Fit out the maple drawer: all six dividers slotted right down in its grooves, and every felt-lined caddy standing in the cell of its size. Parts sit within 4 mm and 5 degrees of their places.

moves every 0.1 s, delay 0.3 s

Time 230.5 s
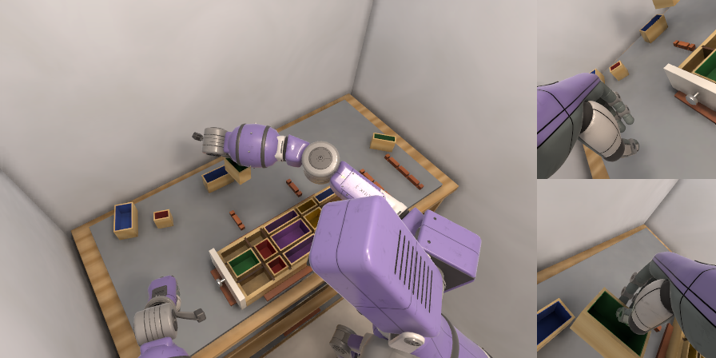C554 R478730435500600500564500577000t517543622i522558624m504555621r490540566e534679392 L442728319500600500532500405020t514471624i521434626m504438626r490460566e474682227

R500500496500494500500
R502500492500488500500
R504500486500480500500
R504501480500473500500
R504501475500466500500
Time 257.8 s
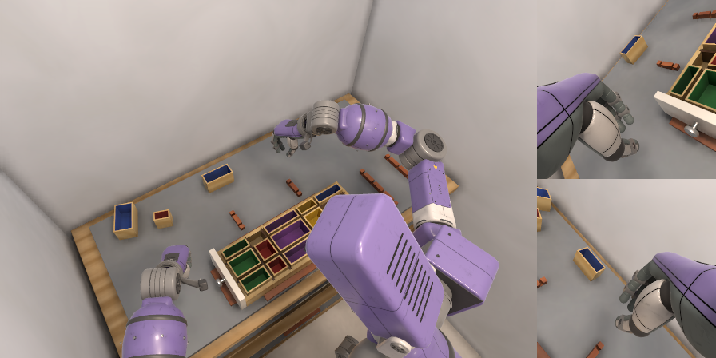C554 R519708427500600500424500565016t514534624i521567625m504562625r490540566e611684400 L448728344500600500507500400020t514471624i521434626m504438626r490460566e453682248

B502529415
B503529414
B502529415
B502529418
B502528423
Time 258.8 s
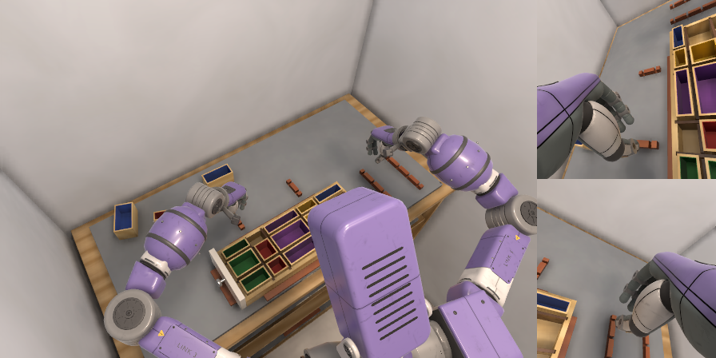C554 R586708419500600500472499596016t514534624i521567625m504562625r490540566e649684346 L481728389500600500451500413020t514471624i521434626m504438626r490460566e434682305

B500513463
B500510472
B500506483
hold
hold
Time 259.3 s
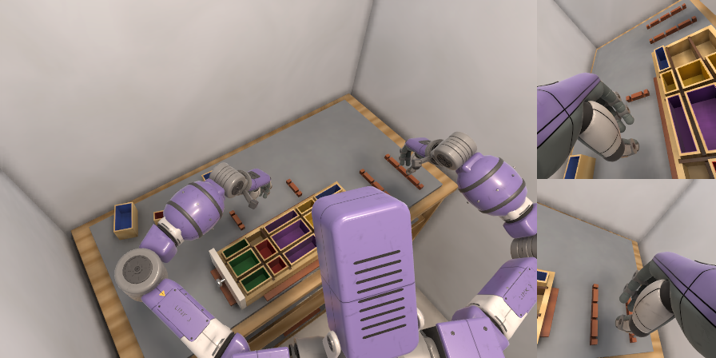C554 R605708410500600500489500599016t514534624i521567625m504562625r490540566e653684329 L496728398500600500437500422020t514471624i521434626m504438626r490460566e435682322

hold
hold
hold
L492501500500495500500t501499500i502503500m502500500
L483502500500490500500t501497499i502502499m502501499
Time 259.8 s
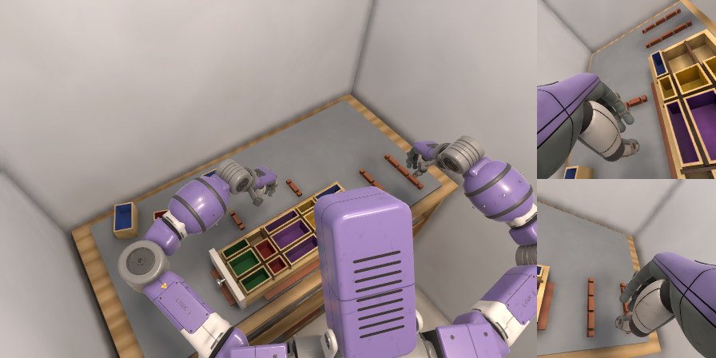C554 R607708408500600500491500600016t514534624i521567625m504562625r490540566e654684328 L498728398500600500436500423020t514471624i521434626m504438626r490460566e435682323

L471502500500482500500t501492498i501503499m501503498r500500498
L462503499500476500500t500500501i501501500m501499500r500500501
L453504499500471500500t500502501r500500501
L448506499500468500500e487500478
L445505500500466500500e489500481
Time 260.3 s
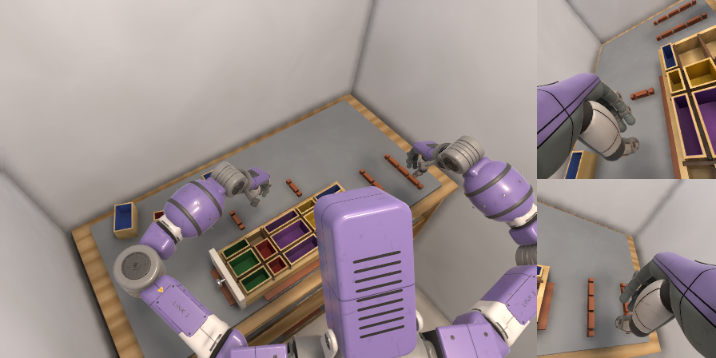C554 R607708408500600500491500600016t514534624i521567625m504562625r490540566e654684328 L489728399500600500451500413012t515466623i523437625m506439624r490460565e431682318

L446505500500466501500e491501484
L445505500500466501500e493501486
L446505499500466500500
L447505499500466500500
L445506500500466501500
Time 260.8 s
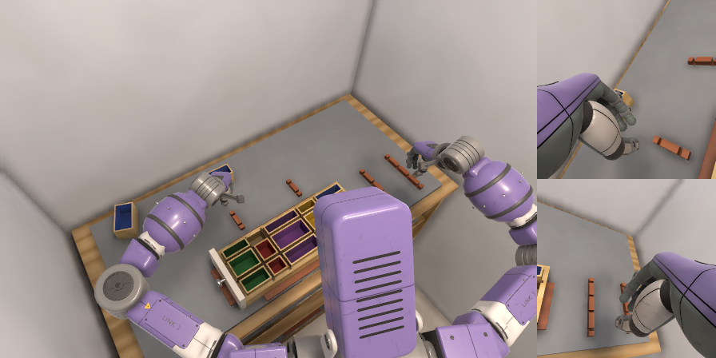C554 R607708408500600500491500600016t514534624i521567625m504562625r490540566e654684328 L462731398500600500506500400017t515469624i524437625m507437625r490460566e425682308

L446505500500466501500
L446505500500466501500e502500505
L446505500500466501500e504499509
L446505500500466501500e506498513
L447506500500467500500e508499515
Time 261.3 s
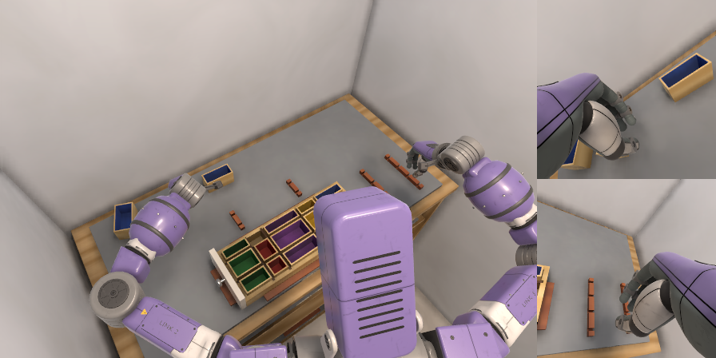C554 R607708408500600500491500600016t514534624i521567625m504562625r490540566e654684328 L435734398501600500562500421017t515469624i524437625m507437625r490460566e424684307

L447505500500467500500
L447507500499467501500
L448508500499467501500
L455514500500471501500
L466519500500478501500
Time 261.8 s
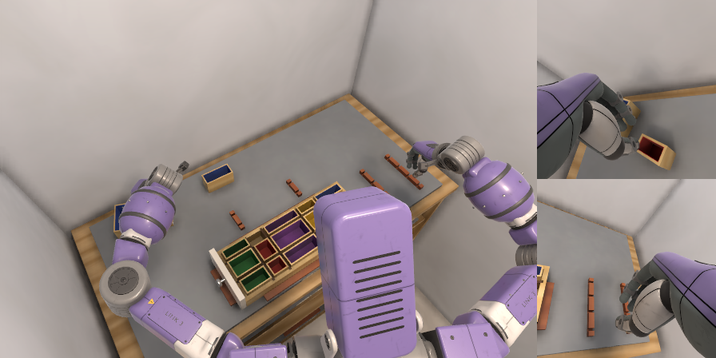C554 R607708408500600500491500600016t514534624i521567625m504562625r490540566e654684328 L406736398501600500595499470017t515469624i524437625m507437625r490460566e429684316

L481522500500488501500
L494521501
L500514501
L500505501500500500500
hold
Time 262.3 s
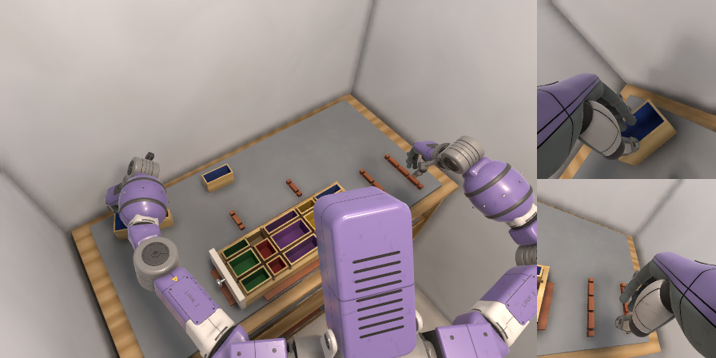C554 R607708408500600500491500600016t514534624i521567625m504562625r490540566e654684328 L389745398500600500600500508017t515469624i524437625m507437625r490460566e439691329

L501500501
L501501500
L500504499
L500508499
L500513499501500500500
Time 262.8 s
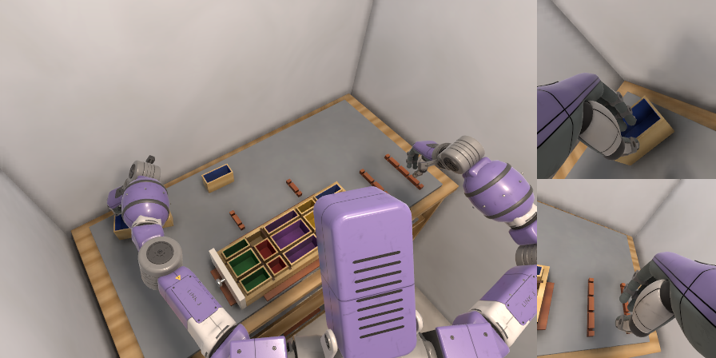C554 R607708408500600500491500600016t514534624i521567625m504562625r490540566e654684328 L389747398500600500600500509017t515469624i524437625m507437625r490460566e440691329

L500517499
L500517499
L500513500
L500507500
L500503500
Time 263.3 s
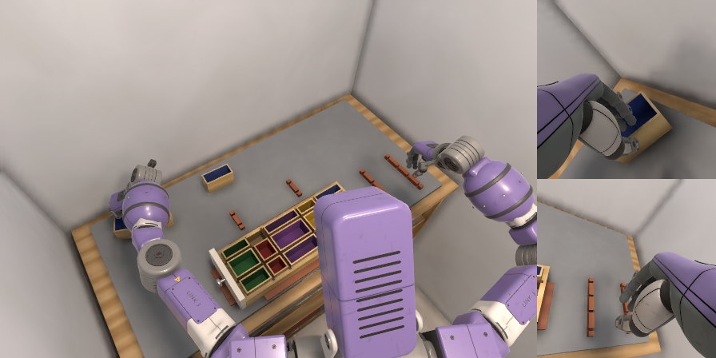C554 R607708408500600500491500600016t514534624i521567625m504562625r490540566e654684328 L389753398500600500600500509017t515469624i524437625m507437625r490460566e439695329

hold
hold
Lt500495500i498503500m498504500
Lt502485496i498507498m498507497
Lt502485496i498507498m499507497
Lt503485495i499507498m499507497
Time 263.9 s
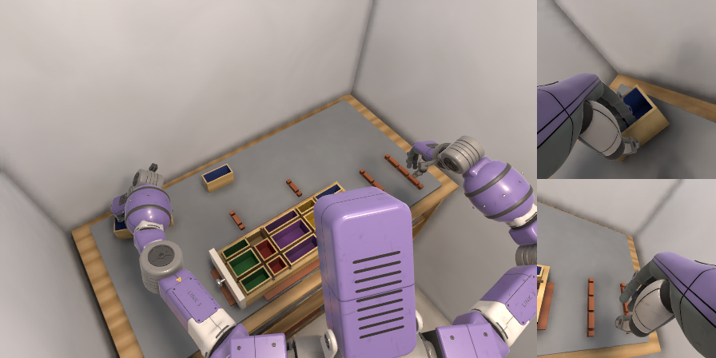C554 R607708408500600500491500600016t514534624i521567625m504562625r490540566e654684328 L389755398500600501600500509016t515469624i524437625m507437625r490460566e439696329

Lt502485493i499507497m500507496
Lt502484492m500507496
Lm500507496
hold
hold
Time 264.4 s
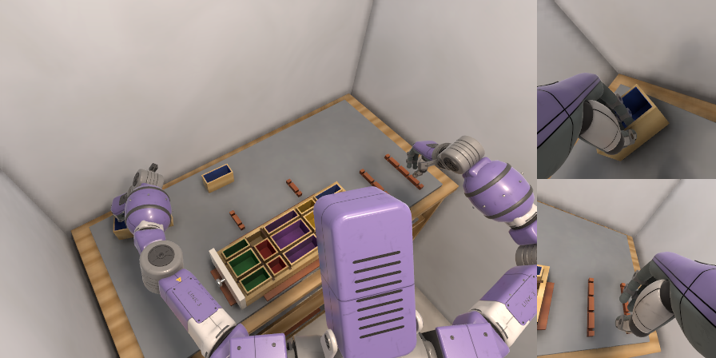C554 R607708408500600500491500600016t514534624i521567625m504562625r490540566e654684328 L389755398500600501600500509000t517457622i522442624m504444622r490460566e439696329

L500491500i499508497
L501481500
L503467500e496479497
L507456500500501500500e494474494
L520450501500504501500
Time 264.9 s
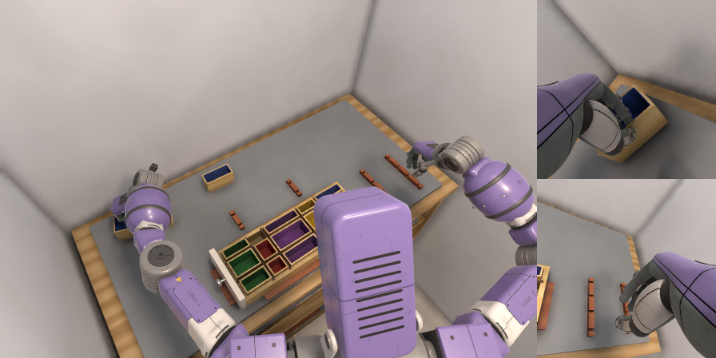C554 R607708408500600500491500600016t514534624i521567625m504562625r490540566e654684328 L389753398500600501600500509000t517456621i521441624m504445622r490460566e439694328

L536453501499508501500
L552466501499511501500
L561483501500512501500
Re501500500 L566496502500513501500e496493493
L568500503500514501500e501492499
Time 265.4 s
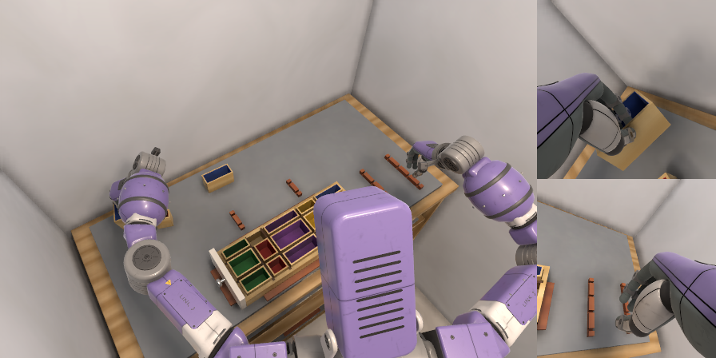C554 R607708408500600500491500600016t514534624i521567625m504562625r490540566e654684328 L399731398499600501600501501000t517456621i521441624m504445622r490460566e434682322

L567503502499514501500
L568503502500514501500
L569503502500514501500
L567504502500514501500e514497516
L567504502500514501500e518494519
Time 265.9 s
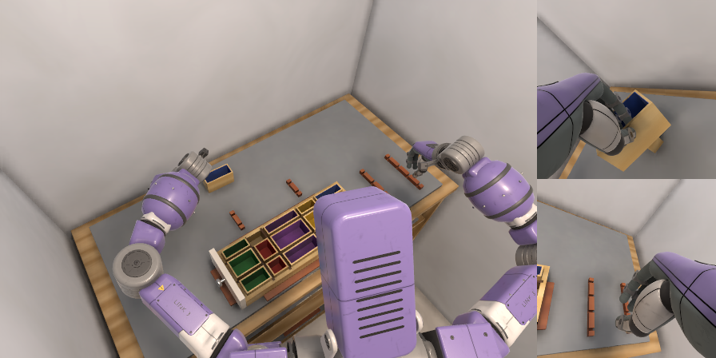C554 R607708408500600500491500600016t514534624i521567625m504562625r490540566e654684328 L433729399496600501597505477000t517456621i521441624m504445622r490460566e434679322

L567502502500514501500
L567503501500514501500
L568503501500514501500
L566502502501513501500e530497523
L568503502501514501500e535495524
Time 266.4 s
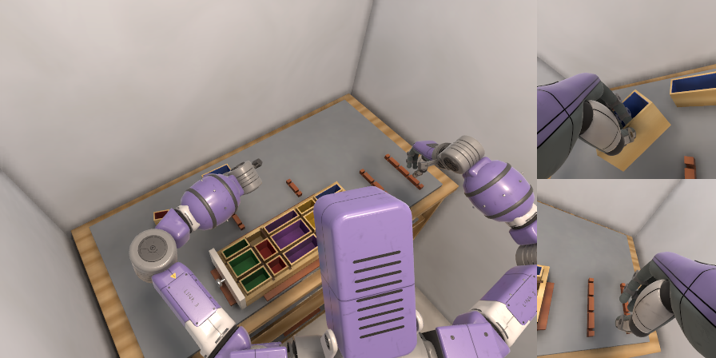C554 R607708408500600500491500600016t514534624i521567625m504562625r490540566e654684328 L467731399493600504588507454000t517456621i521441624m504445622r490460566e443678331

L568502502501514501500e537497523
L566503501501514501500e538500521
L567502501501514500500e542500520
L566502502501514500500e544501518
L566502502501513501500e546500516
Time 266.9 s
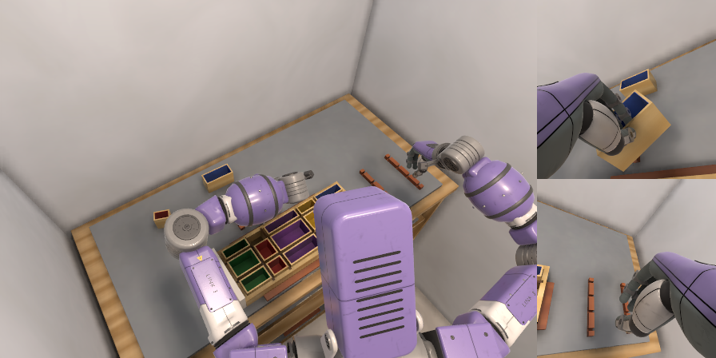C554 R607708408500600500491500600016t514534624i521567625m504562625r490540566e654684328 L501732400492599507575510434000t517456621i521441624m504445622r490460566e462677343

L566503501502513501500
L566502501502514500500
L565503501501514500500e546504506
L560505502501513501500
L554507501502511501500e539516502
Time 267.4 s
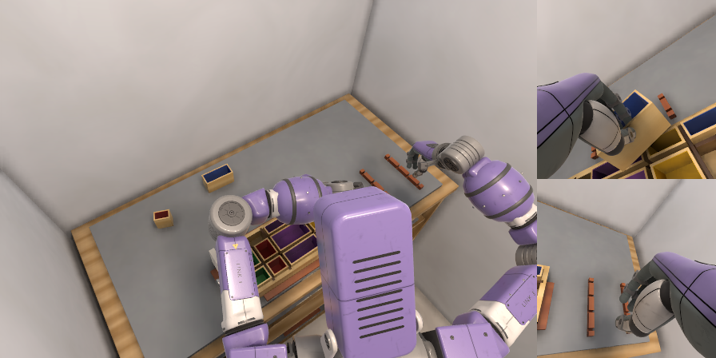C554 R607708408500600500491500600016t514534624i521567625m504562625r490540566e654684328 L536734400492599511557513419000t517456621i521441624m504445622r490460566e485678350

L538510501502508500500e527525502
L522510500501505499500e513523501
L509507501e504513500
L503503500e500506500
hold
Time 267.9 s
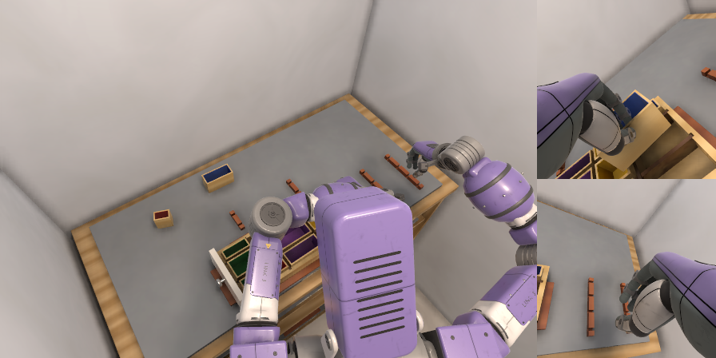C554 R607708408500600500491500600016t514534624i521567625m504562625r490540566e654684328 L562737401494599514540515410000t517456621i521441624m504445622r490460566e503686351

hold
L499499500501500501500
L500502499503502504500e502505500
L502504497506505507500e504511500
L503506496507506508500e504514500
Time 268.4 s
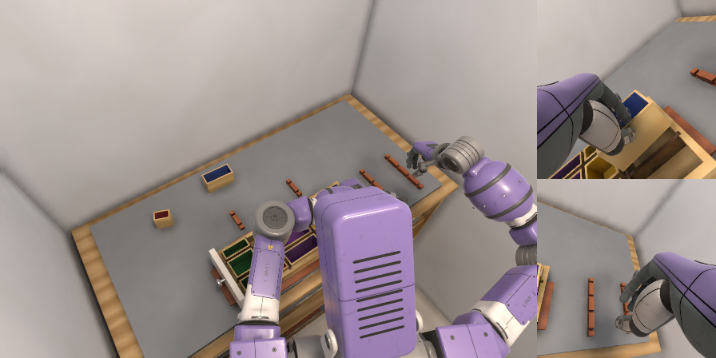C554 R607708408500600500491500600016t514534624i521567625m504562625r490540566e654684328 L563738401494599514539515409000t517456621i521441624m504445622r490460566e503688351

L502506497507505508500e503514499
L501507498505503505500e502512499
L501506499e501509499
L500507499e501507500
L500506500500500501500e501506500
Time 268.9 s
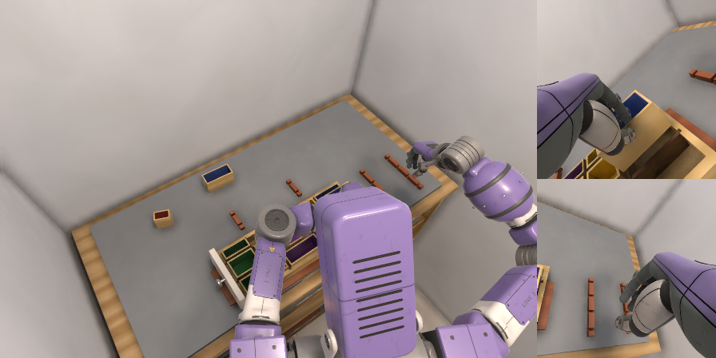C554 R607708408500600500491500600016t514534624i521567625m504562625r490540566e654683328 L564740400485596525530528409000t517456621i521441624m504445622r490460566e505694351

L500506500e501506500
L500505500500500500500e499510499
L500505500
L501505500
L503504500
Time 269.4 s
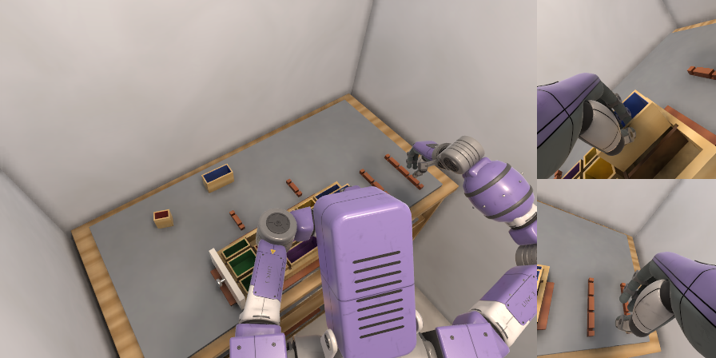C554 R607708408500600500491500600016t514534624i521567625m504562625r490540566e654684328 L564744400483595526529530409000t517456621i521441624m504445622r490460566e505698351

L502504500500500499500
L500505500499500498500
L498505500499500497500
L497505501499500497500
L498506501499500498500
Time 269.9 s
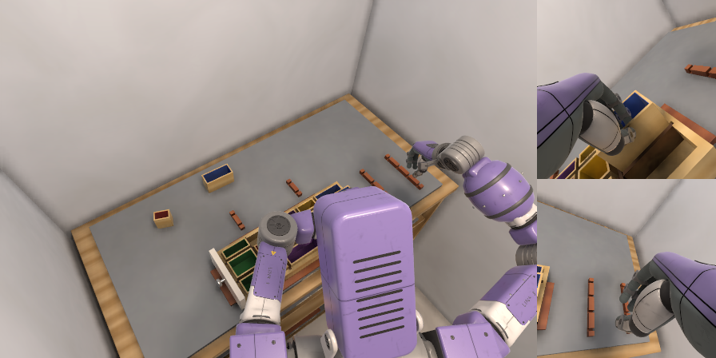C554 R607708408500600500491500600016t514534624i521567625m504562625r490540566e654684328 L564746400484595525529529409000t517456621i521441624m504445622r490460566e505700351

L499506501
L500506500
L500506500
L499506500
L499505500
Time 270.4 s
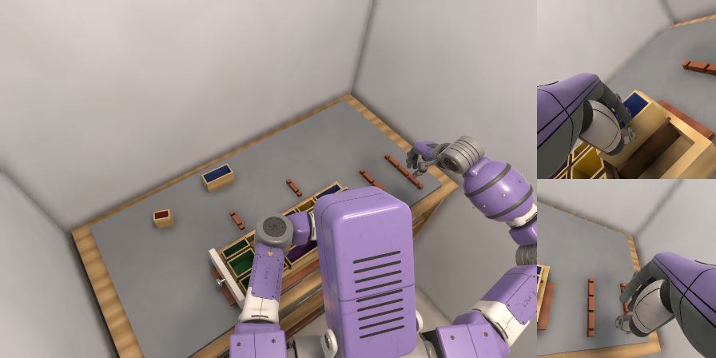C554 R607708408500600500491500600016t514534624i521567625m504562625r490540566e654684328 L564749400488596524530527408000t517456621i521441624m504445622r490460566e503702351

L500505500500500499500
L500506500e499509499
L500506500e499511498
L499506500e498510498
L500505500
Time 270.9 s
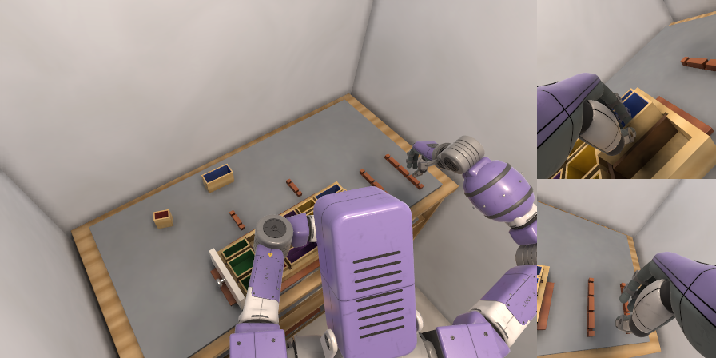C554 R607708408500600500491500600016t514534624i521567625m504562625r490540566e654684328 L564752400488596524530526408000t517456621i521441624m504445622r490460566e503704350

L500505500
hold
hold
Lt500498498i500499500m500497500
L500500500t499506500i499497500m500496500
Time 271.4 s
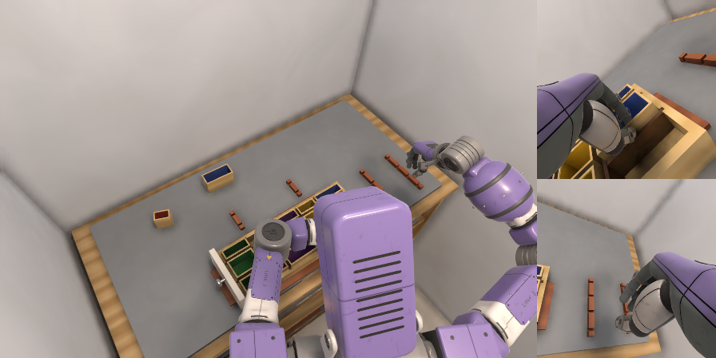C554 R607708408500600500491500600016t514534624i521567625m504562625r490540566e654684328 L563755400488596524530526408000t517456621i521441624m504445622r490460566e503707350

Lt500505499i499497500m501496500
Lt500506500i499497500m501496500
Lt498508502i500497500m500496501
Li501496501m499498502
Lt498503502i501498501m499500501
Lt499503502m500501501
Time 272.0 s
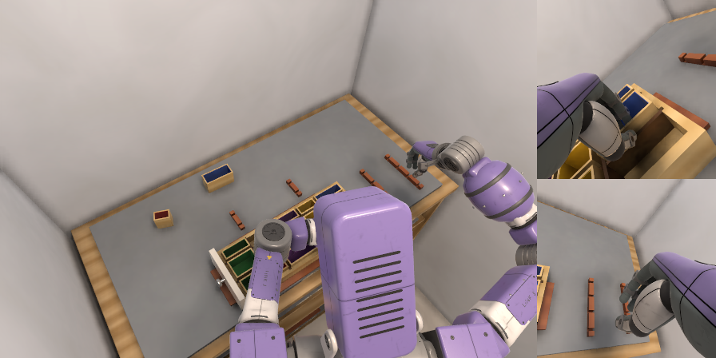C554 R607708408500600500491500600016t514534624i521567625m504562625r490540566e654684328 L563755400488596524530526408009t517462620i520436624m505439622r490460566e503707350

Lt499503502m500500501
Lt499503501
Lm500500501
hold
L500499500t501499500i503502500m503500500
L500491500i503500500
L498482501499500500500t502493498i501503499m501503498r500500498
L487475505t501500500i501500500m501500500r500500499
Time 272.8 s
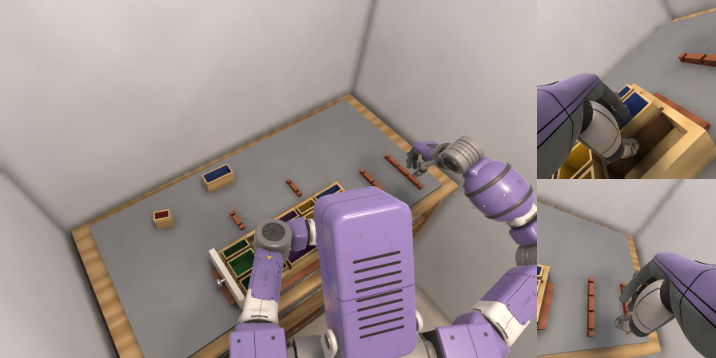C554 R607708408500600500491500600016t514534624i521567625m504562625r490540566e654684328 L563755400488596524530526408019t514470624i521434625m504438625r490460566e503707350

L471474509498499499500t501496499i500503499m500502499
L451479516497499498500t501491498i499505499m500504499r500500497
L437486521496499498500t501487496i499507498m499506498e444489498
L430492523495498498500r500500497e442491493
L427494524495498498500t499510503i501497502m500494502r500500504e444493489
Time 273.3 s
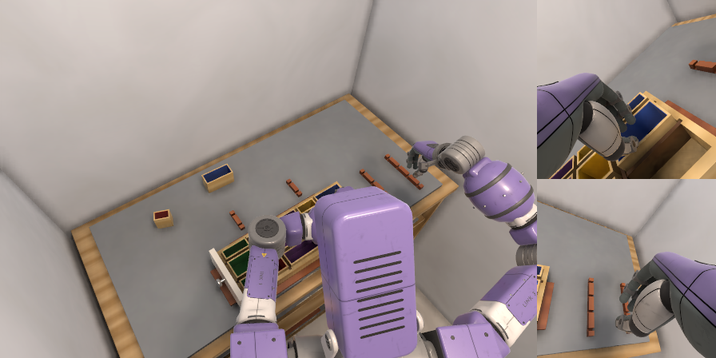C554 R607708408500600500491500600016t514534624i521567625m504562625r490540566e654684328 L556745403489597522531524408012t516466623i524437624m506440624r490460565e492702351

L427496524495498497500r500500504e447495485
L428496524495498497500e453495483
L428495524496498497500e458494482
L427495524496498498500e465495483
L429496523496498498500e472496484
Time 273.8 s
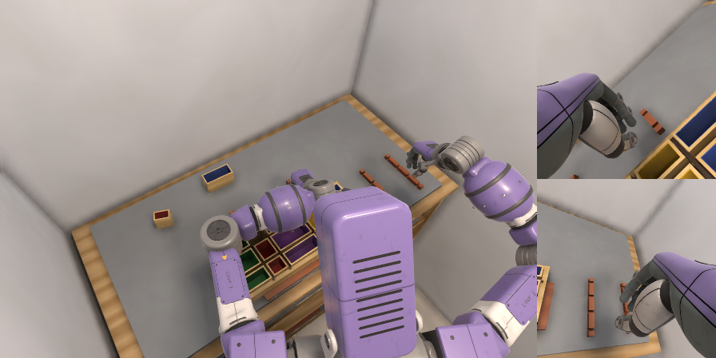C554 R607708408500600500491500600016t514534624i521567625m504562625r490540566e654684328 L520741415493599513535515407013t515467624i524438625m506438625r490460566e465699345

L429496524496498498500e479495487
L427497524496498498500e485495491
L430500523496499497500e492497496
L436508520496499497500e498502499
L448516517497499498500e504504502
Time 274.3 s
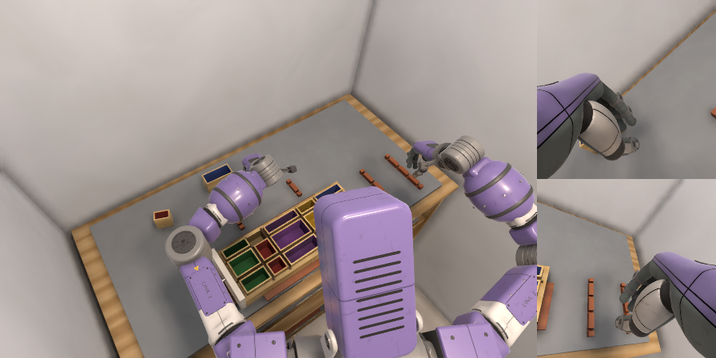C554 R607708408500600500491499600016t514534624i521567625m504562625r490540566e654684328 L484739427497600505538506408016t515469624i524438626m506437625r490460566e451696338

L469522510
L487520505
L497513502
hold
hold
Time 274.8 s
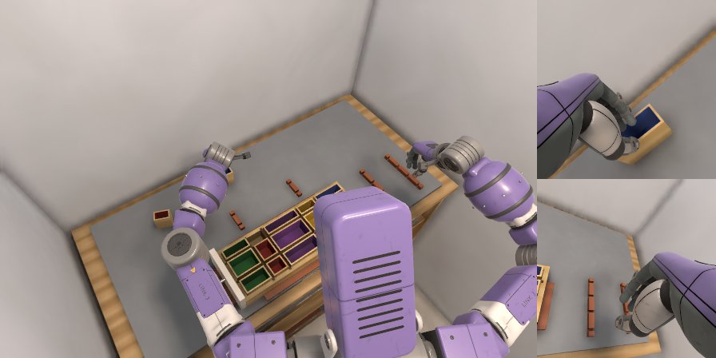C554 R607708408500600500491500600016t514534624i521567625m504562625r490540566e654684328 L458745435501600499539499408016t515469624i524438626m506437625r490460566e452698339

hold
hold
L500503499500499500500
L500508499
L500513499
L500516499
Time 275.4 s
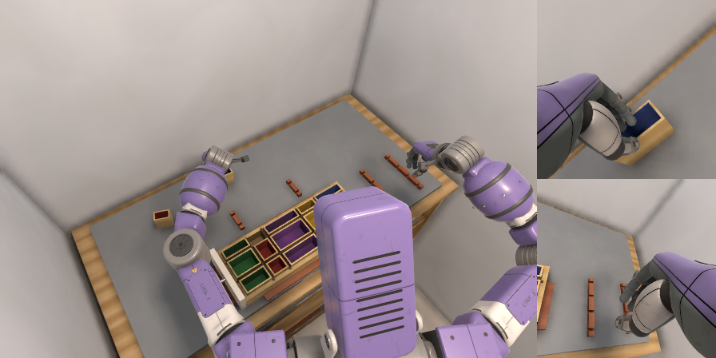C554 R607708408500600500491500600016t514534624i521567625m504562625r490540566e654684328 L458747435500600500540500408016t515469624i524438626m506437625r490460566e452699339

L500516499
L500513500
L500507500
L501503500
hold
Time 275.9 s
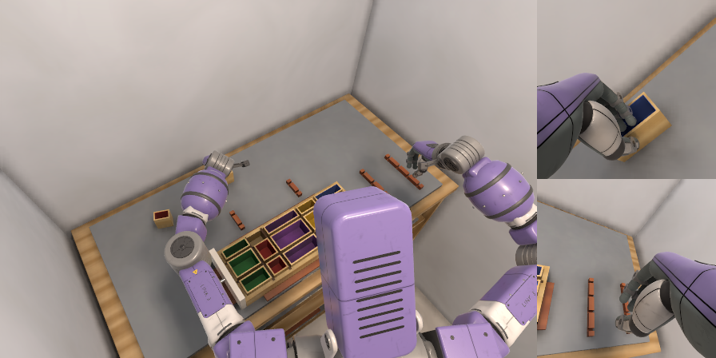C554 R607708408500600500491500600016t514534624i521567625m504562625r490540566e654684328 L458754435500600500540500408016t515469624i524438626m506437625r490460566e452703338

L500500500
Lt500495501i498503500m498504501
Lt502486496i498507498m499507497
Lt502484495i498507498m499507497
Lt503484494i499507498m500507497
Lt502485493i499507497m500507496
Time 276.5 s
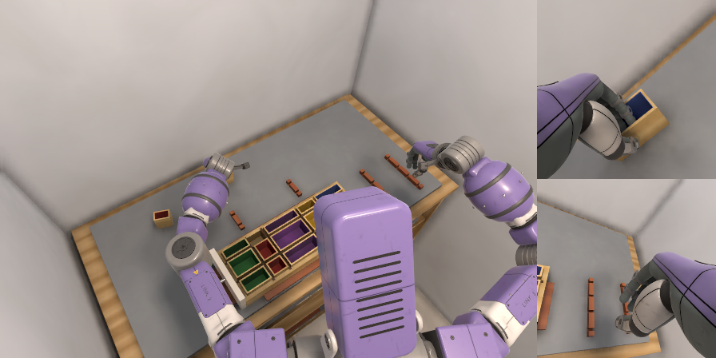C554 R607708408500600500491500600016t514534624i521567625m504562625r490540566e654684328 L458755435500600500540500408012t515466625i523439626m505439626r490460566e452703338

Lt502484492
Lt502483492
Lt502484492m500506497
hold
Li500508497
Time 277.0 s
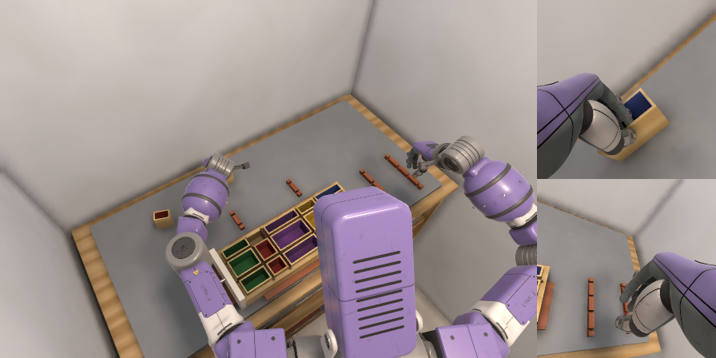C554 R607708408500600500491500600016t514534624i521567625m504562625r490540566e654684328 L458755435500600500540500408000t517457621i521442624m505444622r490460566e452703338

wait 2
L500493500
L501483500
L504470499
L510462496
L526460490501500501500e493481497
L544466483502500501500e493484496
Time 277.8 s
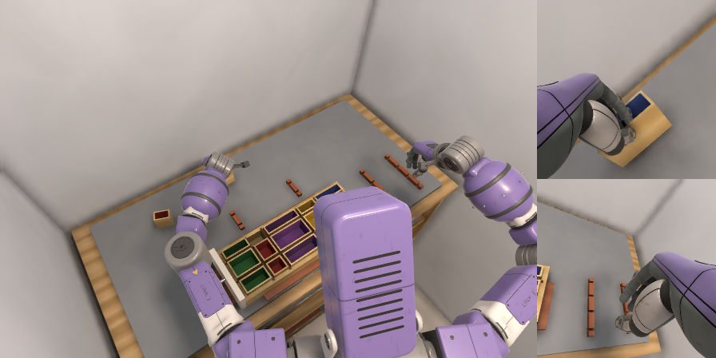C554 R607708408500600500491500600016t514534624i521567625m504562625r490540566e654684328 L458751435500600500540500408000t517455621i522441625m504444623r490460566e452701338

L556479478502500501500e497491498
L560490477502500501500e504497503
L562497476e510500507
L562499476501500501500e515501510
L563500475502500501500e519501512
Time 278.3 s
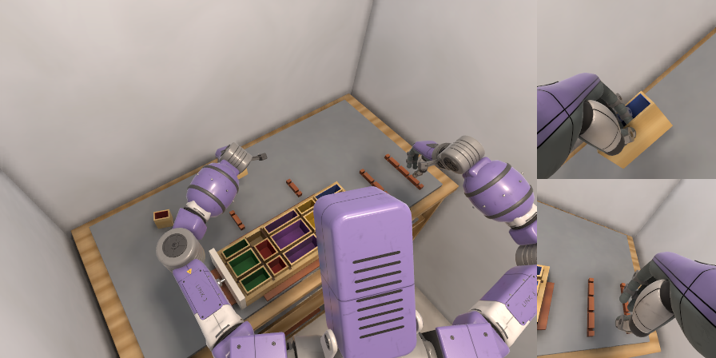C554 R607708408500600500491500600016t514534624i521567625m504562625r490540566e654684328 L476735427499600503540503409000t517455621i522441625m504444623r490460566e450695338

L562500476e524501514
L563500476502501500500e528501515
L563500475502501501500e533500516
L563500475
L564499475501500501500
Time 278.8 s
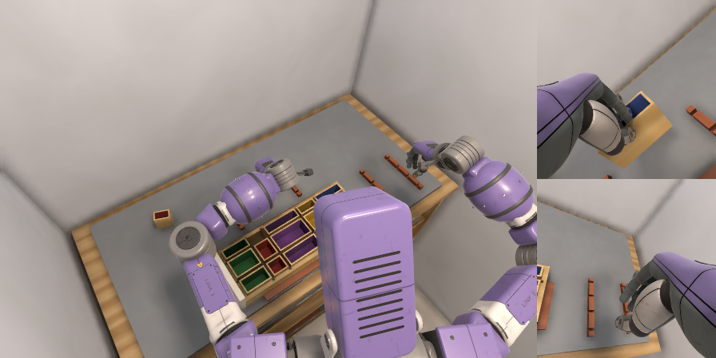C554 R607708408500600500491500600016t514534624i521567625m504562625r490540566e654684328 L508735415497600506540507409000t517455621i522441625m504444623r490460566e460695344

L563499476502500501500
L562500476502500501500e550500511
L563500475502501501500e552494508
L560500476502501501500e553485505
L555503478e549481501
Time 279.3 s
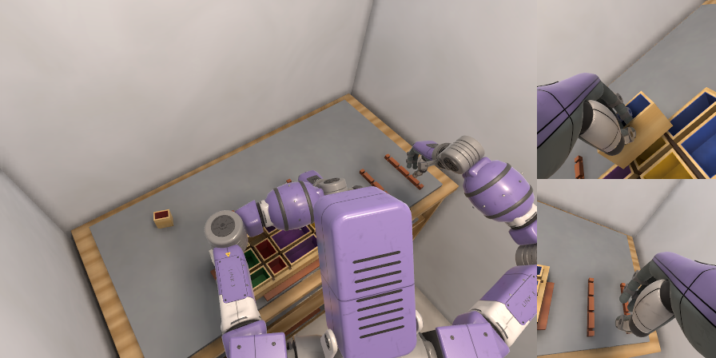C554 R607708408500600500491500600016t514534624i521567625m504562625r490540566e654684328 L540735402495599510540511409000t517455621i522441625m504444623r490460566e483696351

L547505481502500500500e544487498
L533507487
L521509492
L508506497
hold
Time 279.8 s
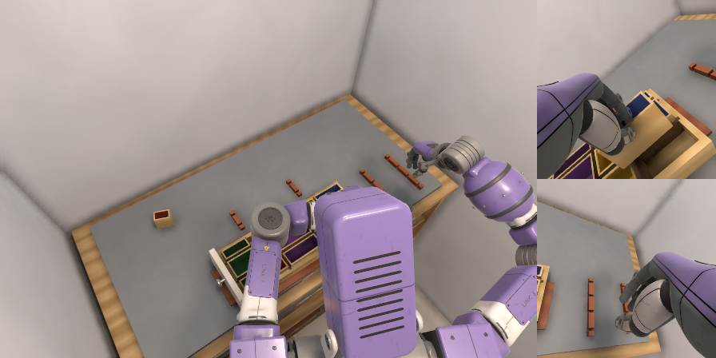C554 R607708408500600500491500600016t514534624i521567625m504562625r490540566e654684328 L568736391494599514539515409000t517455621i522441625m504444623r490460566e506690351

hold
L500500500501500501500
L501502499504500504500
L501504497507501508500
L502506496509501510500
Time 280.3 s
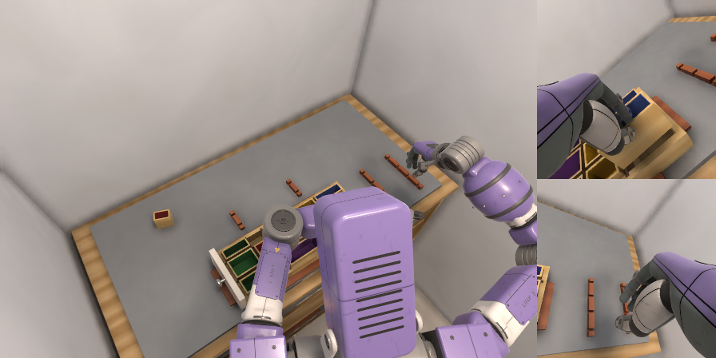C554 R607708408500600500491500600016t514534624i521567625m504562625r490540566e654684328 L571738389494599514539515409000t517455621i522441625m504444623r490460566e509691351

L502506496509501510500
L501506498506500507500e511507497
L500506499e504508499
L500507500500500501500e501508499
L500506500e500507500
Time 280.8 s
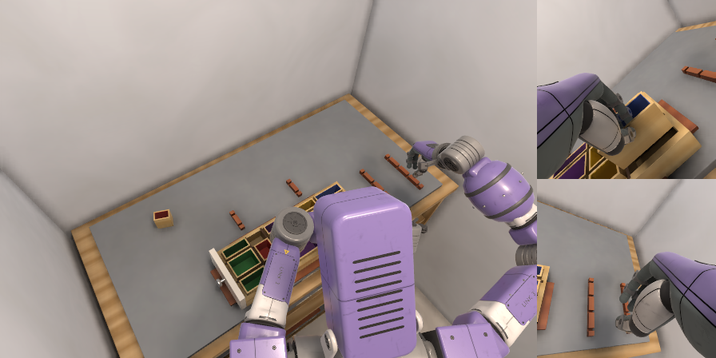C554 R607708408500600500491500600016t514534624i521567625m504562625r490540566e654684328 L571741388480594527534532412000t517455621i522441625m504444623r490460566e515692349

L500505500e500507500
L500507500e499509500
L500505500e499509499
L501504499e501508499
L503504499e502510498
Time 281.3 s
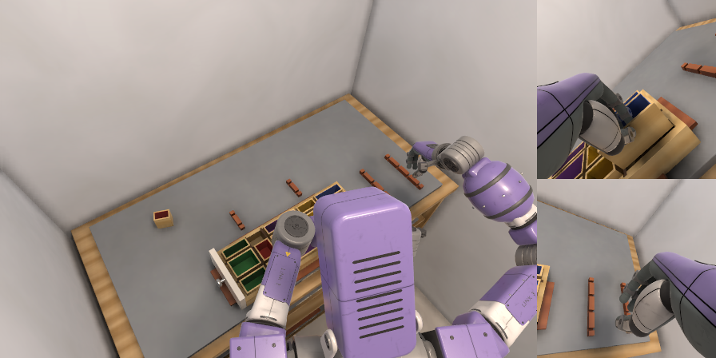C554 R607708408500600500491500600016t514534624i521567625m504562625r490540566e654684328 L571744388480594527534533412000t517455621i522441625m504444623r490460566e515696349

L502504500499500499500
L500505501499500498500
L497505501499500497500
L497505501498500496500
L498505501
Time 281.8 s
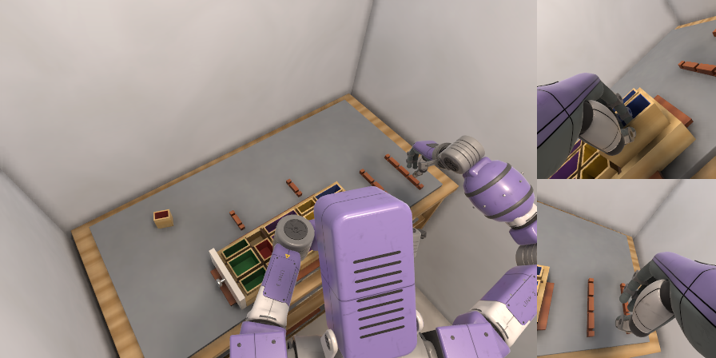C554 R607708408500600500491500600016t514534624i521567625m504562625r490540566e654684328 L572746388481595526535531412000t517455621i522441625m504444623r490460566e515700349

L499506501
L499506500
L499506500500500499500
L500506500
L500506501
